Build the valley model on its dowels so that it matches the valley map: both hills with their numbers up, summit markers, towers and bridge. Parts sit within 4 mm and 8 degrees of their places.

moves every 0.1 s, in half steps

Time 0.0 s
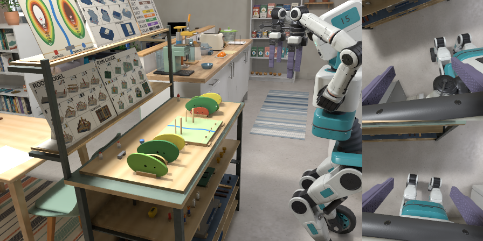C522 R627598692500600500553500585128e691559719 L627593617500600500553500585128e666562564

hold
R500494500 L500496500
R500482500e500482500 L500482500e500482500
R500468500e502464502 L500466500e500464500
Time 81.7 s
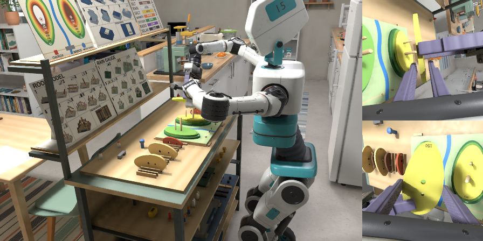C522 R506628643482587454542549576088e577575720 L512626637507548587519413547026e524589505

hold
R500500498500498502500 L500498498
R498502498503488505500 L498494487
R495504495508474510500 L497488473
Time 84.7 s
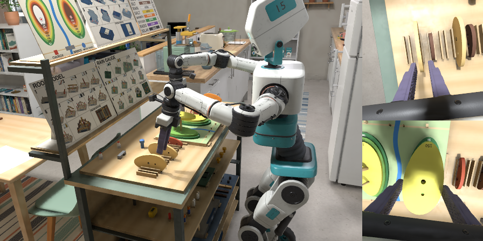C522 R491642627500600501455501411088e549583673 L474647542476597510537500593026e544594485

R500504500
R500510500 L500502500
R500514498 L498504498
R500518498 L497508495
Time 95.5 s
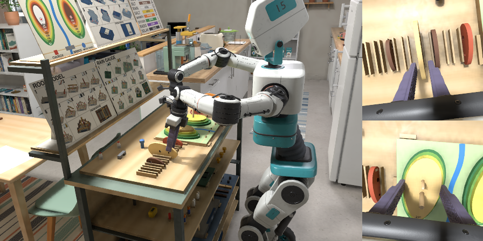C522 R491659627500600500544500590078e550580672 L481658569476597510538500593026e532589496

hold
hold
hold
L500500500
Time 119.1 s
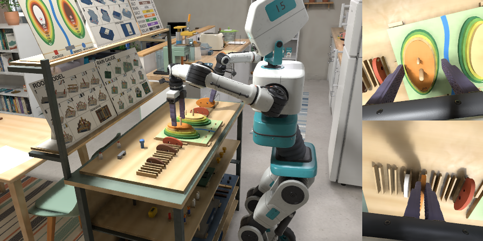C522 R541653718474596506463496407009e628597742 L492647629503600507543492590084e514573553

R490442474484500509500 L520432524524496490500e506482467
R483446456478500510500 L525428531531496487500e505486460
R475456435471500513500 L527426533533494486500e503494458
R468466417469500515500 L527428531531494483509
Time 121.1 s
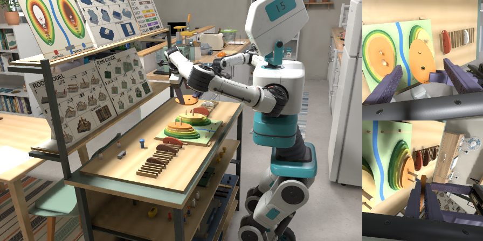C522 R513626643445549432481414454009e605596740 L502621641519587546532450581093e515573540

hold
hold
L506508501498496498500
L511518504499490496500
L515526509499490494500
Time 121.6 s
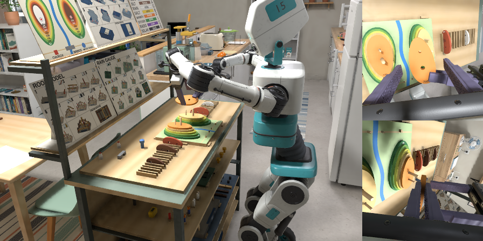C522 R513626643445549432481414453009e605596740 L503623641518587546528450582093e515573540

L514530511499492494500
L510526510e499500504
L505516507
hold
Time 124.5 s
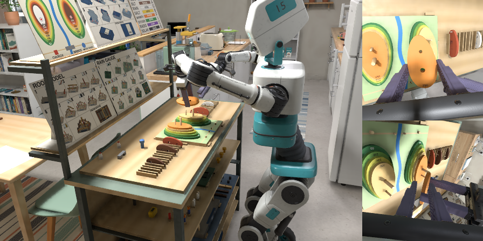C522 R520626656444560443478423440026e616595742 L507632649514593534528463589062e515570553

R519534550536506494500 L510530548469502515500
R519534550536504494500e506482499 L510532548469502517500
R519532550536504492500 L510532545469502515500
R520532548536504492500 L509532538474502512500
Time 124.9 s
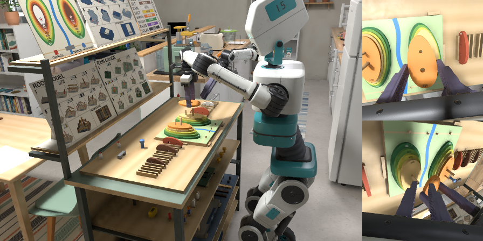C522 R525634667446576464472443423026e617592741 L509639659505599509532490594062e522569580

R520534548536504490500 L507528530482502509500
R520534548536504490500 L503520515491502506500
R520534548536504490500 L501512504
R520534548535504488500 L500506502
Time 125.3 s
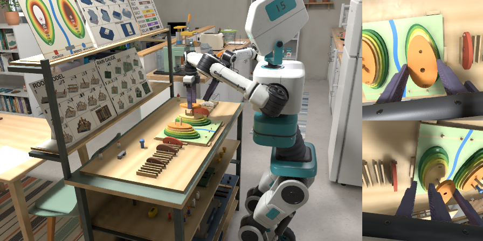C522 R529641678451586488466468411026e614590741 L510644664500600500533500594062e526572590

R520534548535502488500 L500502500500500500500
R518534546533502488500 L500500500
R513532541528502489500
R507528530519502493500
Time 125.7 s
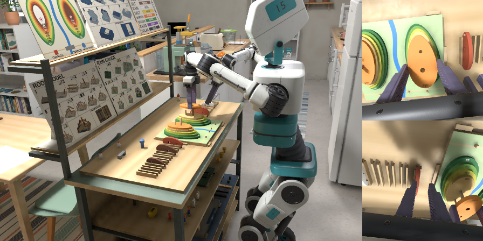C522 R533649688459590510463494407026e608589740 L510644664500600500533500594062e526572591

R501522518511502496500e487494496
R501514508
R500506502
hold
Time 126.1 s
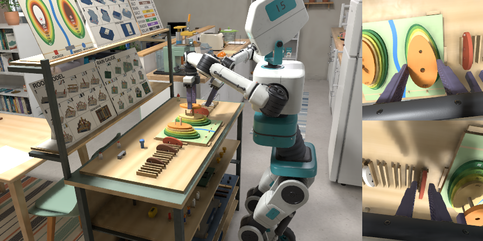C522 R533652691460591515463499407026e607588739 L510644664500600500533500594062e526572591

hold
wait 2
L500502502
R498500500 L500506502
R496502499502500500500 L500510500
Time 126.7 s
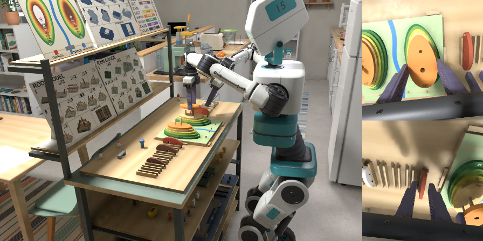C522 R533652691460590515463499407026e607588739 L510645664500600500533500594062e526573591

R494510497502500498500 L500514500
R492518499 L498518500
R487524502 L500522500
R487530504 L500526500
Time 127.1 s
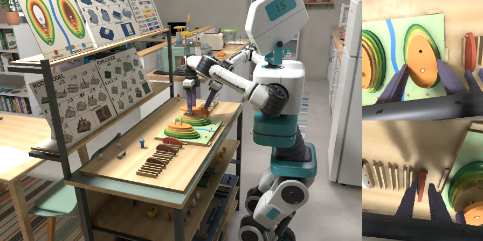C522 R531657691461591516463500407026e604589739 L510649664500600500533500594062e526574591

R487528504 L500534500
R489522504 L500538500
R493516503 L500528500
R498510502500500500474 L500514500500500500515
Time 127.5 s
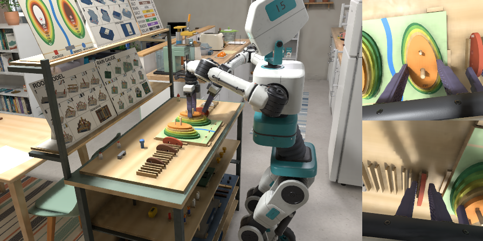C522 R529661691461591516463500407026e602591739 L510656664500600500533500594062e524578591

L500506500
hold
hold
hold
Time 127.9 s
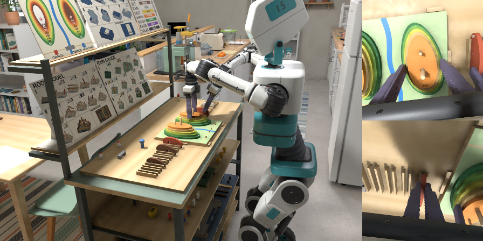C522 R529662691461591516462500407009e602592739 L510657664500600500533500594077e524578591

hold
L500498500
R498492500 L500488498
R500482500 L499474494504500499500e499480486
R500464500495500503500 L495456483511500496500e489466457
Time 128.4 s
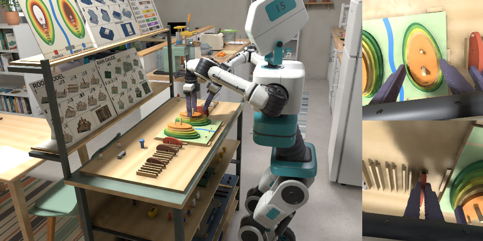C522 R529657692460591515462498407009e604590739 L509651662501600504533496594077e523574586

R500446498488500508500 L489440470518502493500
R496432487477500514500 L485430459524502490500
R490428474468502519500 L481426448531502487500
R482438452464502520500 L482424444533504486500
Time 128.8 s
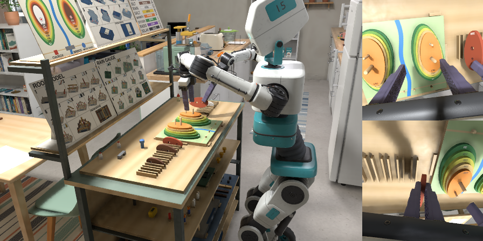C522 R527644687450587498463477410009e613591741 L506637653508597523534476591077e518569568

R476450433460500521500e526502503 L482426444533504486505
R470460417456500520500 L481434450531502487500
R467464411456500520500 L485442457526502488500
R466468407456498519500 L489460470518502491500
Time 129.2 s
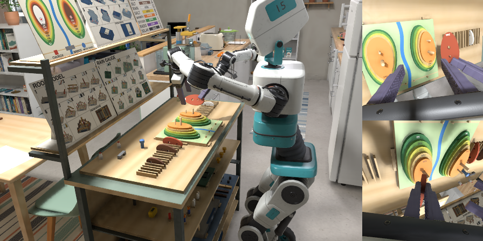C522 R521635668438573472469444423009e615592741 L502623642517588544532453582082e515571544

R466468407454496516500 L493478482509502496500
R466468408455496514500 L497490493
R469468413457496515500e470510497 L500498498500500498500
R474476428463496512500 L500500500
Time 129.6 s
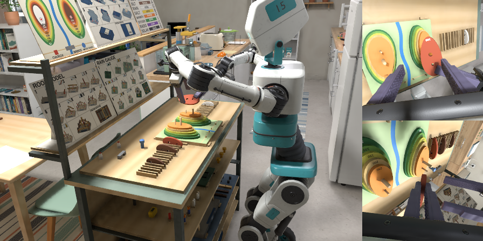C522 R514628649432553449478419445009e609594740 L502621641519587546532450581082e515573540

R481484448474496508500 L500500500500500500500
R489490470485498505500
R496494489493500503500
hold
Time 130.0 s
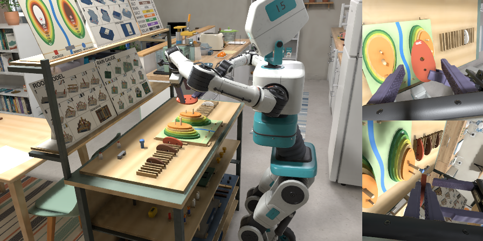C522 R511626643432546443481414453009e605596740 L502621641519587546532450581082e515573540

R500500500
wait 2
L506508503500496498500
L513518508501494496500e500500498
L514526513499494496500e500500502
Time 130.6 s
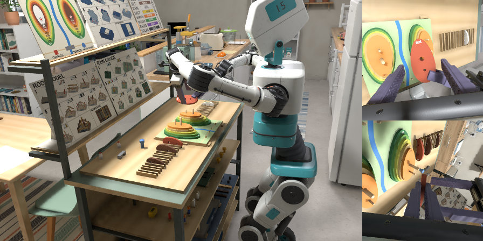C522 R511626643432546443481414453009e605596740 L503623642519586547529450581082e515573540

L516530515499494496500e497504506
L510524512
L505516507500500500460
L502508502500500500460
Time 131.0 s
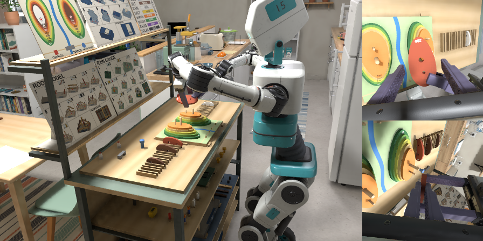C522 R511626643432546443481414453009e605596740 L505628644519586546527450582082e514574541

R500500500 L500502502500500500460
hold
L500498500500500500460
L500500498500500500460
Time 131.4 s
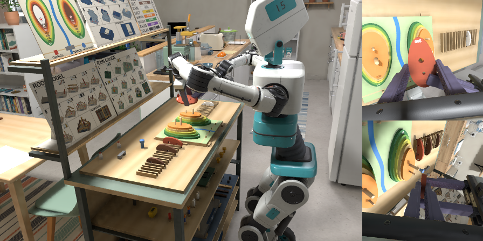C522 R511626643432546443481414453009e605596740 L505628644519587546526450582059e514574541

R500500500500500500517 L500500500500500500490
L500500500500500500490
L500500500500500500490
hold
hold
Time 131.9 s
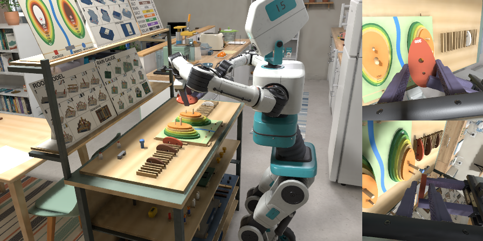C522 R511626643432546443481414453026e605596740 L505628644519587546526450582059e514574541

hold
R502500500 L500500500500498500500
R509494508 L498500498497488495500
R517488517 L495502493492474490500
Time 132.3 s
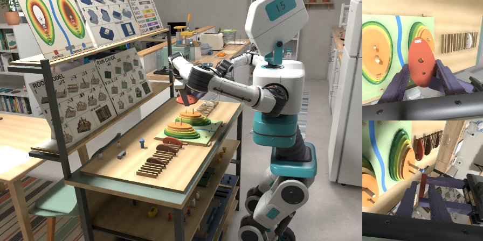C522 R513625644431546443481414453026e606596740 L505628644518587546519451585059e514573541

R525484531505496495500 L492506490483452483500
R527486541508494489500 L486510485476430475500e514466513
R520492548513490484500 L483512483473416471500e519458520
R514498549516486478500 L481512480471410468500e518462524
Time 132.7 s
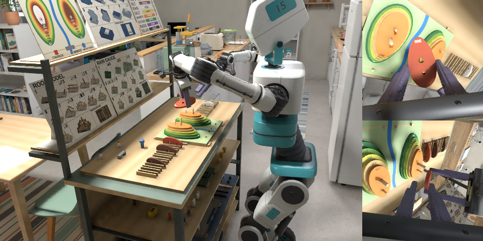C522 R518623654440556444476420446026e614594741 L502631640513592538461470587059e517567543

R508502548519484475500 L481512480471408470500e517464528
R505504550519482473500 L481512480472406473500e519466528
R505506550519482473500 L483512481474402477500e521466528
R503506549519484475500 L483514479475402481500e523466531
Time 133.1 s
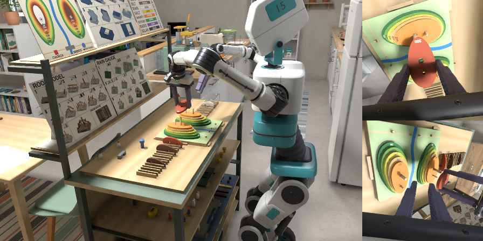C522 R519624665460574446469434431026e609591740 L498633636508596525408498539059e521559550

R502504547519484475500 L482512478477402484500e521472532
R504504545519484475500 L481512480478400486500e511486528
R502506535516488480500 L481512480479400490500e502498523
R502504525510492488500 L483514481479400494500e497506518
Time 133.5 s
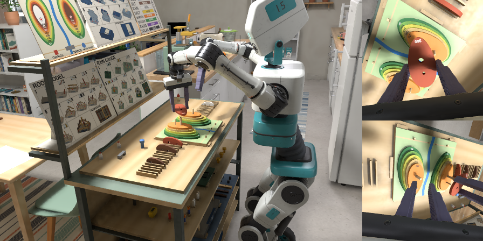C522 R520624674479585452468448421026e600586737 L494636631503599513407508464059e524555555

R501502514505496493500 L483514481480400496500e496508520
L483514483482404499500e500504522
L486516485486422499500e497510518
L490516488490444498500e496512513
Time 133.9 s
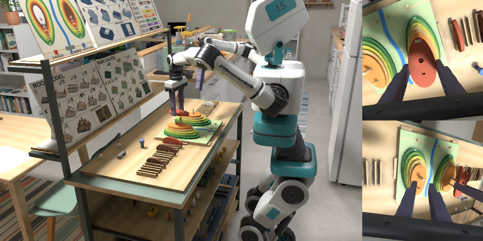C522 R520625675481586453468450420026e599586736 L490640628500600502449501414059e523557560

L495514493494468499500e498506510
L498510498498486502500
hold
L500500500500500500500
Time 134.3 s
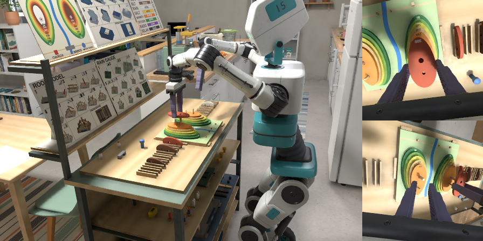C522 R520624675481586453468450420026e599586736 L490642627499600500458500409059e523558561

hold
L500500500
hold
L500502500
L500506500
L500512500
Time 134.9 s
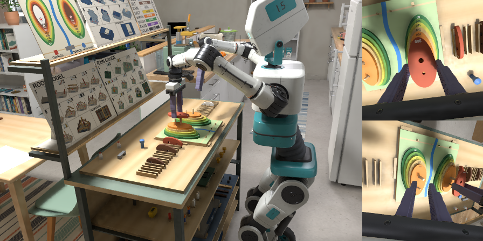C522 R520625675481586453468450420026e599586736 L490642627500600500458500409059e523558562

L500518500e489516496
L500522500e485522493
L500526500e487520496
L500534502e488518500
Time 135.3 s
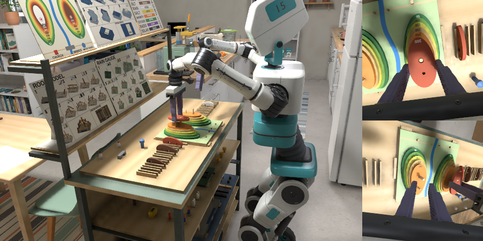C522 R520625675481586453468450420026e599586736 L490647627500600500458500409059e520562561

L500542502e489516504
L500534500e493512503
L500520500500500500515e498508502
Le500502502
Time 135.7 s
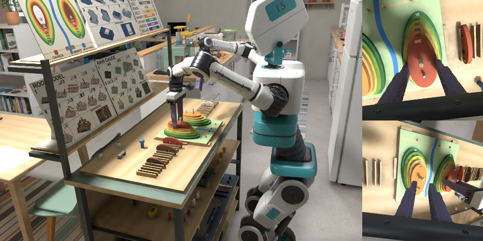C522 R520625675481586453468450420026e599586736 L490654627500600500458500409059e519565561

L500502500
hold
R498500498 L500498500
R492498488 L500488498
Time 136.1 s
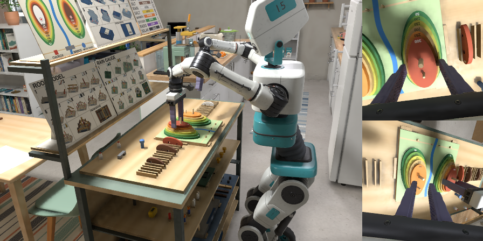C522 R520624675481586453468450420026e599586736 L490654627500600500458500409074e519565561

R485496473500500500540 L501474494502500500500
R474494451500500500540 L502452480503498505500
R463490432500500500540 L504436466503498509500
R456488419500500500540e436474460 L506436446504498511500
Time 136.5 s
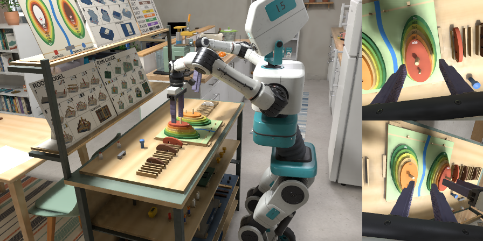C522 R514623665482587453468450420047e590584732 L490644623496600502459500409074e521559555

R454488417500500500535e437472454 L508448430506498513460
R462490428e449480458 L509474418506498513460e522486398
R473492448 L509504416506496513460e515510395
R483494471 L507536426505496515500e505530403
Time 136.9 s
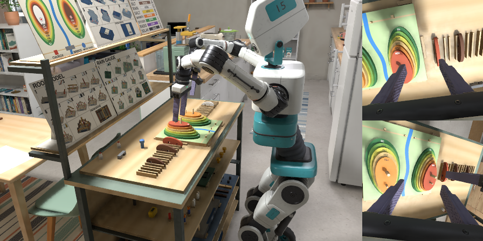C522 R506621649482587454468450420082e578579723 L492638606485599507461500408074e527555532

R492498488 L507556436504498513500e496546418
L504558454503498509500e492548442
L501550472503498507465e491544462
L498532487e489534480
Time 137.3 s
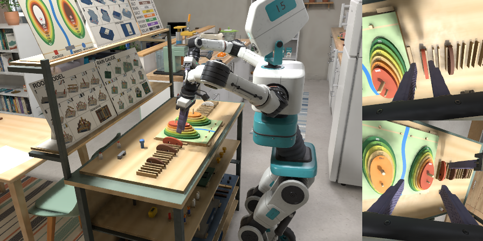C522 R504621648482587453468450420082e577578722 L493650595477597510462500407024e526565518

L498514498500500502500e491520492
L500506500
hold
hold
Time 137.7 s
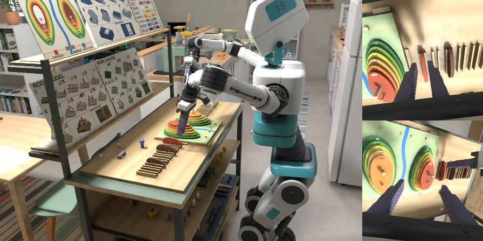C522 R505621648481586453468450420082e577578722 L493652595476597509462500407024e524568517

hold
L496512501
L491524503
L491536503
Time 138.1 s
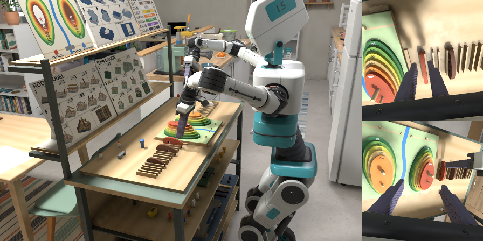C522 R505621648482587453468450420082e577578722 L492656595476597509462500407024e523569518

L489540504
L491532503
L495518503
hold
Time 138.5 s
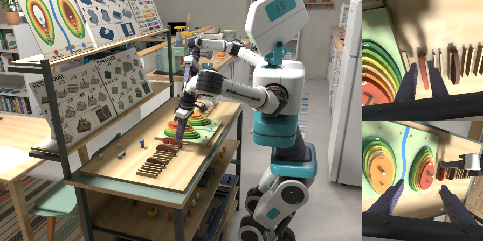C522 R505621648482587453468450420082e577578722 L491662596476597509462500407024e521572520

L500502500
L500500500500500500476
hold
hold
hold
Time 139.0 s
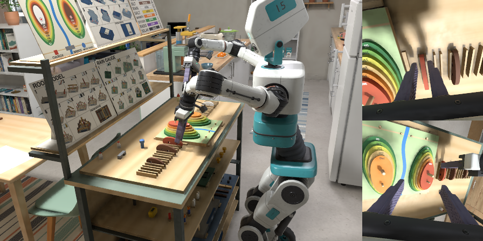C522 R505621648482587453468450420082e577578722 L491662596476597509462500407013e521572520

hold
hold
hold
L500492500
L500482500502500500500
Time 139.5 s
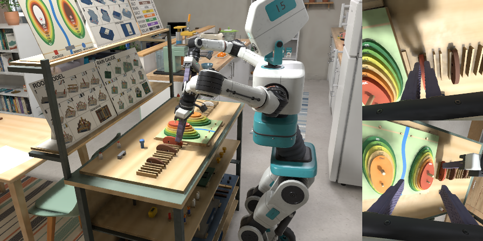C522 R505621648482587453468450420082e577578722 L490661596476597510462500407009e521572520

L500466500506500499500
L500452500511498496500
L500438500519498493500e526498456
L500430502526500492500
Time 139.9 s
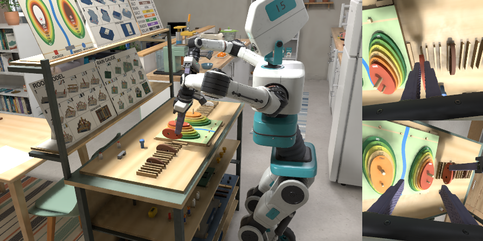C522 R505621648482586453468450420082e577578722 L490649596479596521463512408009e525571513

L504432511530500491500
L510440522534500490500
L519454542535500488500
L524468557535500486500
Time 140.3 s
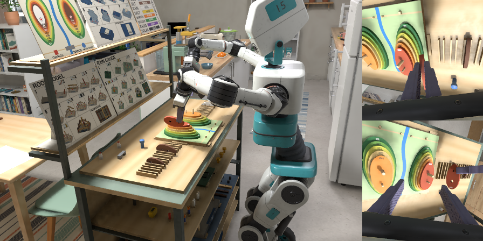C522 R505621648482587453468450420082e577578722 L494637603487589545465538414009e530576503

R500500500 L529476566535500486500
L532478569535500486500e496514497
L534480571535500486500
L534482571535500486500
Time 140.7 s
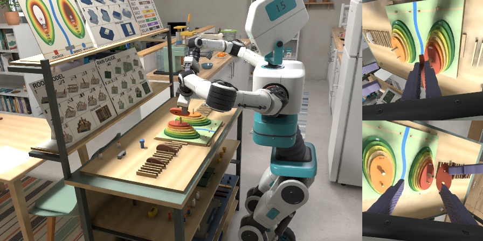C522 R505621648481587453468450420082e577578722 L501632618496575566471563428009e529579503

L532480571533502486500
L532478571533502486500
L530480568533502486500
L528484560529502485500
